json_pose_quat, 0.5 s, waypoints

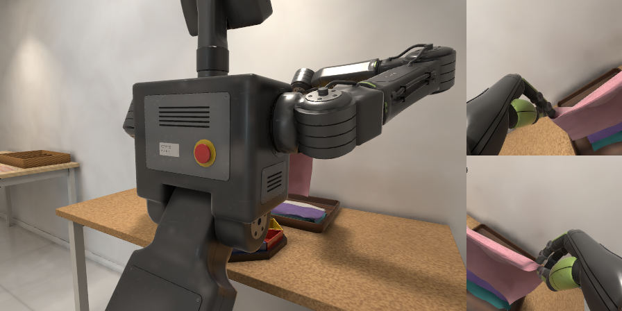R 498 -42 310, 21 7 -98, 98 6 21, 0, tips 15 44 122, 24 57 125, 3 57 124, -10 43 56, -22 42 51. L 499 151 310, 24 -7 -97, -97 1 -24, 0, tips 10 -53 122, 24 -45 124, 6 -66 123, -10 -43 56, -22 -42 51. Base. Camera -436 -341 386, 84 53 -14, 53 -85 1
{"right": {"position": [0.498, -0.042, 0.310], "rotation": [0.050, 0.679, 0.726, 0.098], "gripper": 0.000, "thumb": [0.015, 0.044, 0.122], "index": [0.024, 0.057, 0.125], "middle": [0.003, 0.057, 0.124], "ring": [-0.010, 0.043, 0.056], "little": [-0.022, 0.042, 0.051]}, "left": {"position": [0.499, 0.151, 0.310], "rotation": [0.060, -0.696, 0.707, -0.112], "gripper": 0.000, "thumb": [0.010, -0.053, 0.122], "index": [0.024, -0.045, 0.124], "middle": [0.006, -0.066, 0.123], "ring": [-0.010, -0.043, 0.056], "little": [-0.022, -0.042, 0.051]}, "base": [0.000, 0.000, 0.000]}

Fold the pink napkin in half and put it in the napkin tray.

{"right": {"position": [0.497, -0.040, 0.310], "rotation": [0.051, 0.679, 0.726, 0.097], "thumb": [0.020, 0.071, 0.107], "index": [0.020, 0.042, 0.118], "middle": [0.005, 0.042, 0.116]}, "left": {"position": [0.498, 0.154, 0.310], "rotation": [0.060, -0.696, 0.707, -0.113], "thumb": [0.020, -0.083, 0.104], "index": [0.017, -0.030, 0.116], "middle": [0.006, -0.054, 0.120], "little": [-0.021, -0.041, 0.051]}, "base": [0.000, 0.001, 0.000]}
